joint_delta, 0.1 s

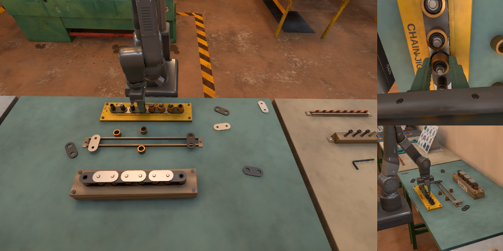R joints -12 18 129 0 33 -79, 308 -15 42, 0 0 -100, 100 1 0, 26. Torso joints 441. Base. Camera 837 140 626, -60 5 -80, 2 100 5

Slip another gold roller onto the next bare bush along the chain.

R500500500500500500513 B500500500
